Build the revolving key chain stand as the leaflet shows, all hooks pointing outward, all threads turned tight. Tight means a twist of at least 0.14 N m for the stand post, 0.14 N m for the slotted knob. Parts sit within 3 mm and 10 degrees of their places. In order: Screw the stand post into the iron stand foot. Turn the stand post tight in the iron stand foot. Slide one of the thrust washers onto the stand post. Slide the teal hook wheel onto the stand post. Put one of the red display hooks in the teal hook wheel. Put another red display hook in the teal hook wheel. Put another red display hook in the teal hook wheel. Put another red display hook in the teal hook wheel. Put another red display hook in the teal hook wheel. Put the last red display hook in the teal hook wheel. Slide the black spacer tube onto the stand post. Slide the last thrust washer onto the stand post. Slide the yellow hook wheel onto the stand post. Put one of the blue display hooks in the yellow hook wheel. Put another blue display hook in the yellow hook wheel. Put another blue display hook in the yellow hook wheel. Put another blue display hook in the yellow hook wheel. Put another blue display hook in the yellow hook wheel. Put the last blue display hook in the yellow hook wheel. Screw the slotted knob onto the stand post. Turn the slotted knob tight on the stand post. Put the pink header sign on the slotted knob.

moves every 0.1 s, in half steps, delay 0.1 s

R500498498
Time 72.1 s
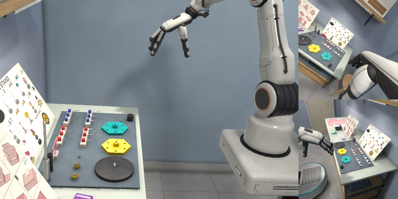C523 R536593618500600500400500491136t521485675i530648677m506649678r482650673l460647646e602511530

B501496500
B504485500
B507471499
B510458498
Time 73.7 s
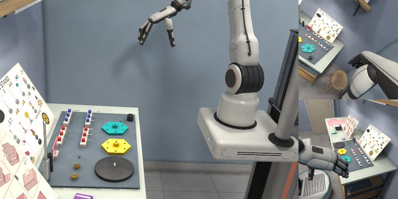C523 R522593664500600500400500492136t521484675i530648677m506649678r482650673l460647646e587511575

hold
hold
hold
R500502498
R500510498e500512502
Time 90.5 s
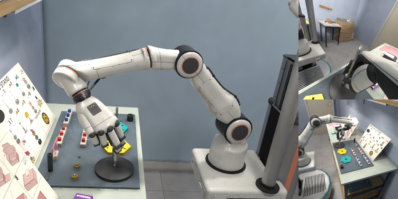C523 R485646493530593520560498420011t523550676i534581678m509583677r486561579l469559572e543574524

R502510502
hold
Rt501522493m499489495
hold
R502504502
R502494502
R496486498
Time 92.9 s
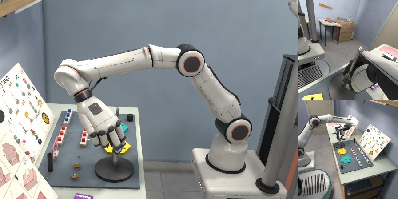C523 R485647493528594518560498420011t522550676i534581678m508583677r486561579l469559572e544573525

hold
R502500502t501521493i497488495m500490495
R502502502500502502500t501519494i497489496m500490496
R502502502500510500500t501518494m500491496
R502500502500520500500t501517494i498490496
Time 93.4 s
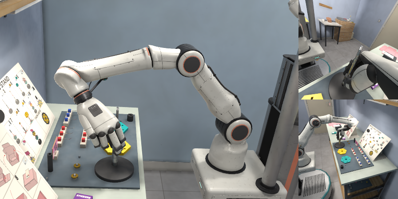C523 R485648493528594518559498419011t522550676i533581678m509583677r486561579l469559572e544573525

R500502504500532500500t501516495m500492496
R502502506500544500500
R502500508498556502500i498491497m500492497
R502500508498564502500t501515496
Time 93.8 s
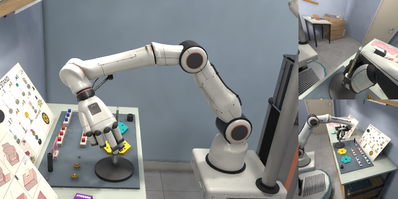C523 R485648493531594514544499410012t522549676i534581678m509583677r486561579l469559572e548570528

R502500508498570502500
R503500508500572502500
R503500508500572504500
R506500506500570504500
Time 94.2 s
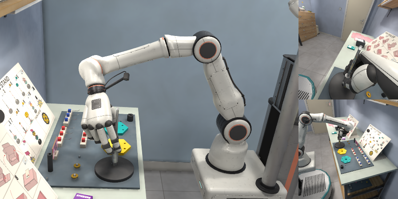C523 R485648493534594496490499400012t522549676i534582678m509584678r486561579l469559572e561561534

R506502506500570504500
R506502506500568502500
R506500504500560502500m500493497
R506502504500550502500
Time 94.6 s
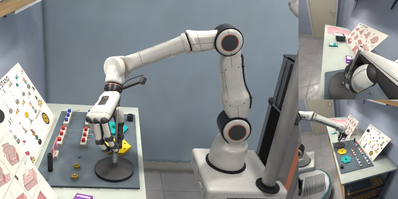C523 R486648493527594480442499418012t522549676i534581678m509583677r486561579l469559572e580554536

R504502502502536502500
R504502502502526502500
R502502502500514502500
hold
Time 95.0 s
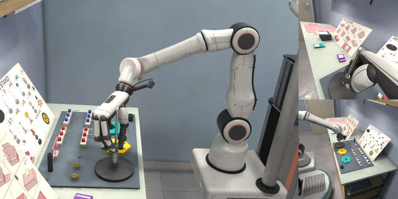C523 R486648493520594473422499437012t522549676i534582678m509584677r486561579l469559572e593552536

hold
R504500500502510502500
R506500500502520500500
R506500500500532500500
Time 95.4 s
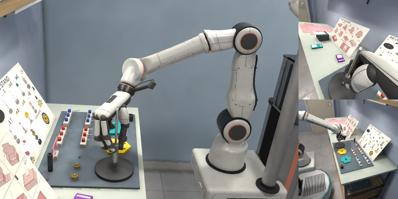C523 R486648493517594472418498443012t522549676i534582678m509584678r486561579l469559572e595552536

R506500502500540500500
R506500502502544500500
R506500500502542500500
R506502500502540502500
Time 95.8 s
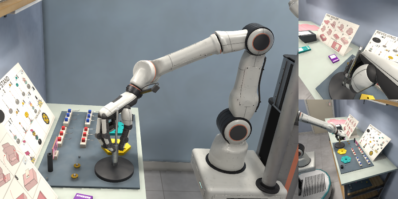C523 R486648493511594469407499464012t522550676i534582678m509584678r486561579l469559572e606552537

R506502500500536502500
R506502500500532500500
R504502500502528500500
R504502500502526500500
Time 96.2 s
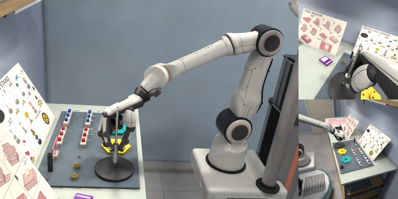C523 R486648493500594467400498495012t522550676i534582678m509584678r486561579l469559572e614553539

R504502500502526500500
R504502500500526498500
R504502500500528498500
R504502500502528500500m499491496
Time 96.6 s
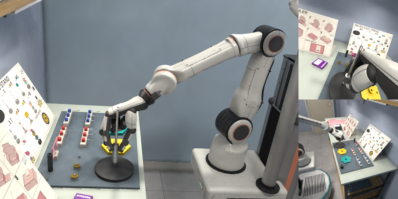C523 R486648493493594467401498515012t522550676i534582678m509584678r486561579l469559572e617553541

R504502500502528500500
R504502500502528500500
R504502500502534498500
R504502500500546498500
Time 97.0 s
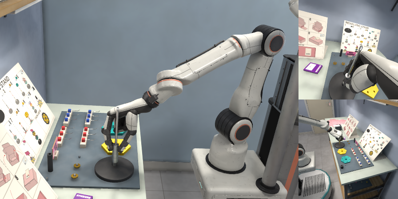C523 R486648492487594469406498533012t522550676i534582678m509584678r486561579l469559572e617553544

R504502500500552500500
R504500500502550500500
R504500500502546498500
R504502500500538498500
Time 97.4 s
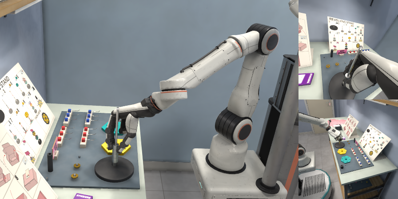C523 R486648492476594476425498566012t522550676i534582678m509584677r486561579l469559572e610552543

R504500500500528498500
hold
hold
R502500504500500500500
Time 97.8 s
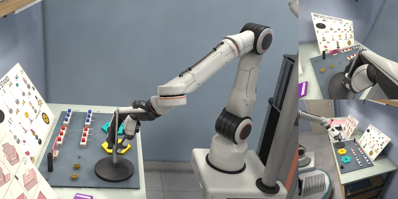C523 R486648492472594482440498580012t522550676i534582678m509584677r486561579l469559572e604552539

hold
hold
R502500502500510498500
R502500500500520498500
R502500498502532500500
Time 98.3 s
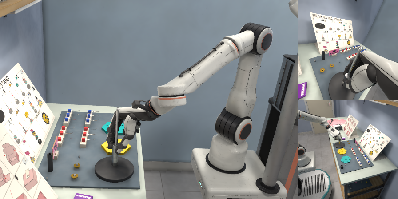C523 R486648492472594482443498582012t522550676i534582678m509584677r486561579l469559572e603552538

R502500498502544500500
R502500496500556500500
R502500496500564500500
R500500496500568498500
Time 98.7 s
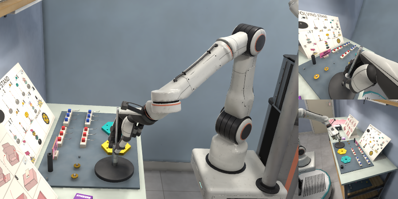C523 R486648492467594493472498596012t522550676i534582678m509584677r486561579l469559572e594552530

R500500496500568498500
R500500496500568500500
R500500496500570500500
R500498498498570498500t500514495
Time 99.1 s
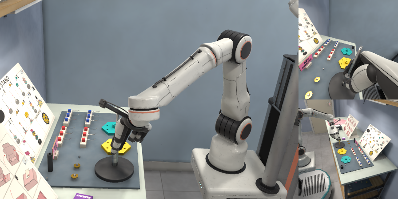C523 R486648492468594510523498597012t522550676i534582678m509584677r486561579l469559572e578557516

R498498498498566498500
R498500498500560500500
R500498498500548500500
R502498500498536500500
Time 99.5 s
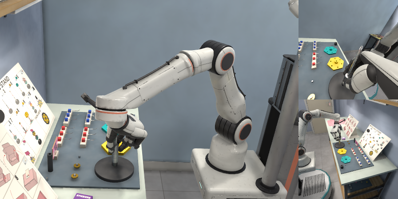C523 R486648492477594524566497575012t522550676i534582678m509584677r486561579l469559572e563565508

R502498500498526500500
hold
R504498500500504500500
hold
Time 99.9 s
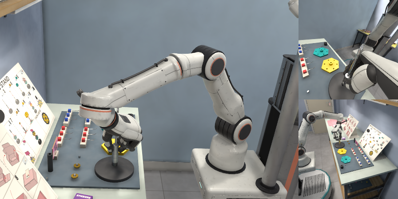C523 R486648492482594528580498559012t522549676i534582678m508583677r486561579l469559572e558569507

hold
R504498502498496500500t499511497i498493498m500495498
R504498502498494500500t500504499i499498499m500498499
R504498502500488500500t500499500i500501500m500501500
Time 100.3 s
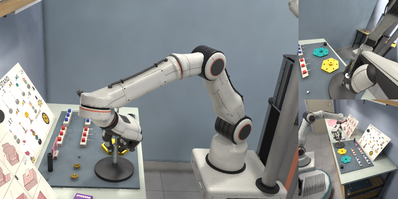C523 R486648492482594528581498559012t522549676i534581678m508583677r486561579l469559572e558569507

R504498502500478500500t500499500i500501500m500501500
R504498504500464500500t500498500i500502500m500502500
R506496506500450500500t499498500i500502500m500503500
R506496506500436500500t499494500i500507500m500506500r500499502l500499502
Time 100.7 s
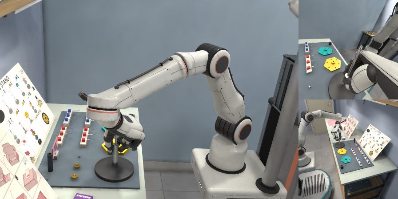C523 R486648492478594525570498571016t522547676i534584678m508585677r486561579l469559572e562566508

R506496506500428500500i500507500m500507500r500500505
R505496508500424500500m500504501r500498505l501497507
R505496508500422500500r500497509l501499504
R505494508500422500500l501498507
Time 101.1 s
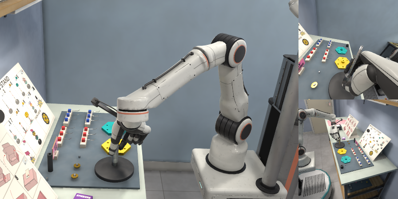C523 R486648492469594511526497596029t521541676i534591678m508592677r486560584l469558575e577558515

R503494508500422500500r500501505l501499506
R502496508498422500500r500500503
R502496508498422500500r500500503
R500496508500422502500l500500501
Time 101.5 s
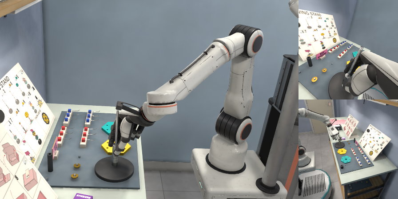C523 R486648492469595492469498595029t521541676i534592678m508591678r486559591l470556583e594552530

R500496508500424502500r500499502
R500498508500428500500
R500498508498434500500
R500496506498446502500
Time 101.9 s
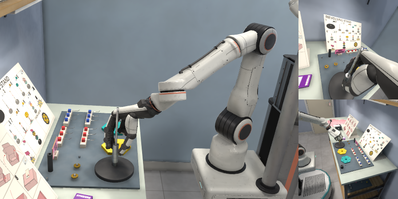C523 R486648492479595476422499563029t521541676i534592678m508591678r486557594l469556584e610552542

R498494506500460504500
R498496504500468502500
R498496504500472502500
R498498504498472502500
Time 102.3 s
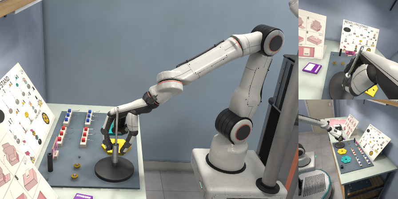C523 R487648492487595471407499536029t521541676i534592678m508591678r486557594l469556584e616553543

R498498504498472500500
R498498504500472500500
R498498504500472502500
R498498504498472502500
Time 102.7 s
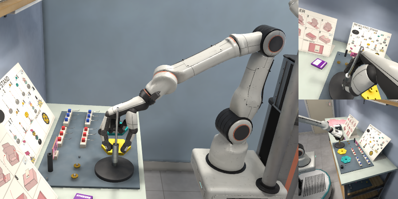C523 R487648492495595468401499513029t521541676i534592678m508591678r486557594l469556584e616553541

R498498502498472500500
R498498502500474500500
R498500502500470500500
R498500502498464500500
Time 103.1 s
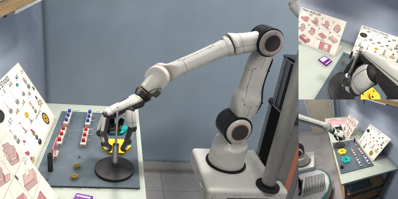C523 R486648493500595468400498495029t521541676i534592678m508591678r486557594l469556584e613552539

R498498500498460500500
R498498500498458500500
R496500500500448500500
R496500502500438500500
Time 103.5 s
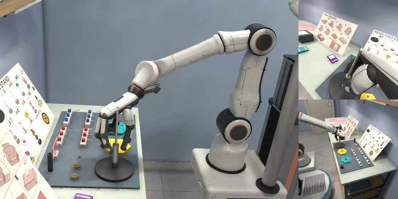C523 R486648493510595469407498464029t521541676i534592678m508591678r486557594l469556584e605552537

R496500500498428500500
R496500500498424498500
R494502498500422498500
R496502498500422498500
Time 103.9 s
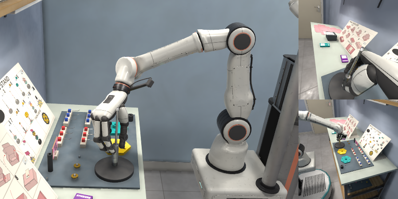C523 R486648493523595478436498423029t521541676i534592678m508591678r486557594l469556584e585553536

R498502496500422496500
R500500496500422496500
R500500496500424496500
R500502496500422496500
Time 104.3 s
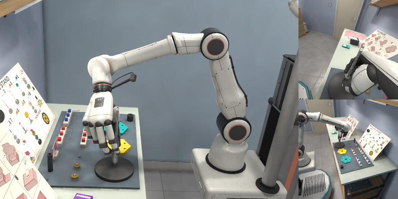C523 R485648493531595495489498401029t521541676i534592678m508591678r486557594l469556584e563560534

R502502496502428496500
R502500496502440498500
R504500498502452498500
R502502500502466496500
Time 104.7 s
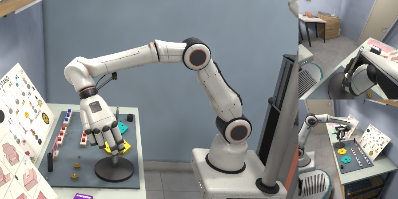C523 R485648493530595509536498407029t521541676i534592678m508591678r486557594l469556584e549569529

R502500500504480496500
hold
hold
R502500502500500500500
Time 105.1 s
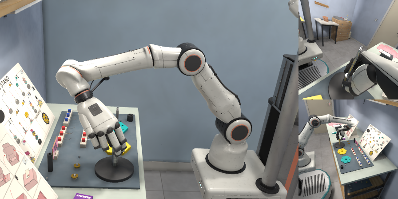C523 R485648492528594517555498417029t521541676i534592678m508591678r486557594l469556584e545572525

hold
R502498502i500499500m500499500
Rt500504500i500494500m500495500
hold
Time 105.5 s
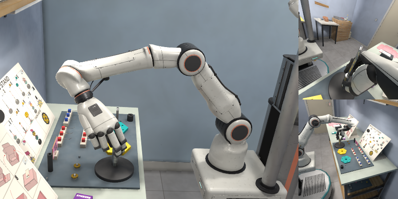C523 R485648492529594517555498417029t521541676i534591678m508591678r486557594l469556584e545573525

Rt500504500i500494500m500495500
Rt500504501i500494500m500495500
Rt500503500i500494500m500495500
Rt500504500i500494500m500499500
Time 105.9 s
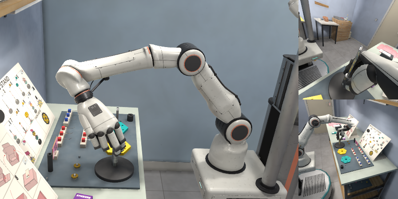C523 R485648492529594517555498417018t522546677i534584678m508585678r486557594l469556584e545573525

R502498502t500502499i500498499m500498499
Rt500509498i499496498m500495498r500500498l501500499
Rt501514496i498493497m500492497r500500496l501501496
Ri498494498m500493497r500500496
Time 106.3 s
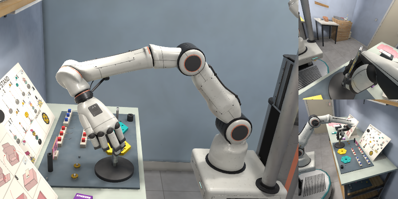C523 R485648492529594517555498417013t521548677i534581678m509584678r486557593l470556584e545573525

Ri498493498m500493497r500500496l501501496
Rr500500496l501501497
Ri499493498r500500496l501501497
Rr500501496l500501497
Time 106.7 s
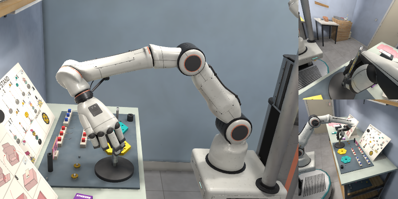C523 R485648492529594517555498417013t521548677i534581678m509583678r486557588l470557578e545573526

R502498502500506500500r500501496l500501497
R502498502500518500500
R502498504500530500500r499501496l500501497
R502498506500544500500
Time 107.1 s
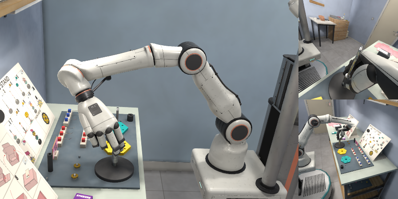C523 R485648492530594514548498412012t521548677i534581678m509583678r486558583l470558575e546572526

R502498506500558502500t502514496m499492497r499501497l500501498
R503498508500568502500t502516495i498492497m499491496r500502498
R503496508498576502500t502517495i498491497l500500499
R503496508498578502500t503517495r500502499
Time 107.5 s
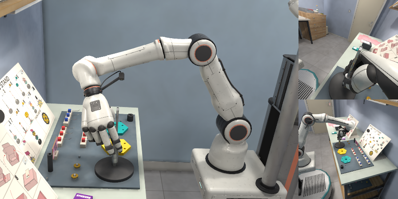C523 R485648493534594503512499401012t521549676i534581678m508583678r486559580l469559573e555565532

R505496508500578504500m500491496
R508496506500580504500
R508496506500578504500
R508496506500578502500
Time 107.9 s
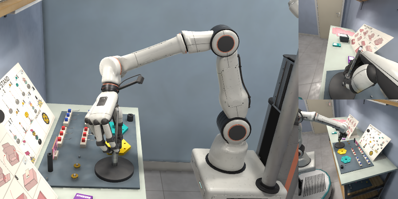C523 R486648493530594484456499410012t521549676i534580678m508583678r486560580l469559572e574556536

R510496505502576502500
R510496503502572504500
R508496502502566504500
R508496502500554502500
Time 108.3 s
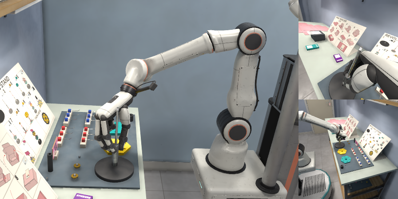C523 R486648493514594470411499454012t521549676i534581678m509584678r486561580l469559572e597552536

R508498500502544502500
R506498500502540500500
R506498500502536500500
R506498500502532500500
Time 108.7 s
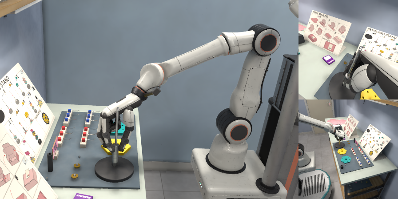C523 R486648493504594467401499486012t521549676i534581678m509584678r486561580l469559572e610552538

R506498500502528500500
R506498500502526500500
R504498500502526500500
R504498500500526500500
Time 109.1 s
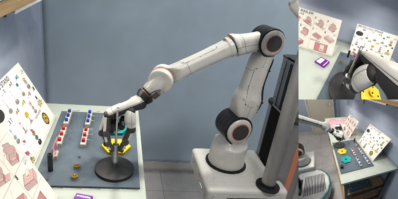C523 R486648493496594467400498507012t521549676i534581678m509584678r486561580l469559572e615553540

R506498500500528500500
R506498500502528500500
R504498500502528500500
R504498500502530500500
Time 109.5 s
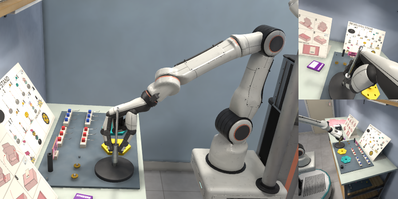C523 R486648493489594469404498528012t522549676i534581678m509584678r486561580l469559572e617553542

R504498498500530500500
R504498498500538498500
R504498498500550498500
R504496496502560500500
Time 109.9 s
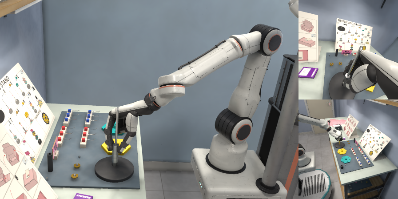C523 R486648492481594472415499553012t522549676i534581678m509584678r486561580l469559572e615553544

R504496496502568500500
R504496494500576498500
R504496494500576498500
R502496494502576498500
